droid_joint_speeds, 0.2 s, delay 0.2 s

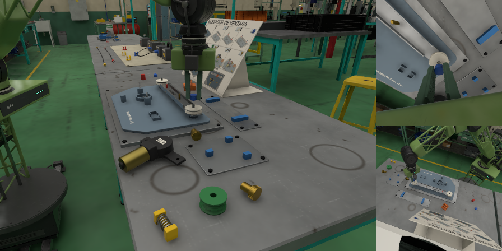R joints 20 49 70 0 61 -105, 979 -330 72, 0 0 -100, 100 -9 0, 18. Torso joints 561. Base. Camera 1014 -997 301, -7 90 -42, 100 7 -1

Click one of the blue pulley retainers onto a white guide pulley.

[0.00, 0.03, 0.01, 0.00, -0.03, 0.00, 1.00, 0.000, 0.000, 0.000, 0.00]
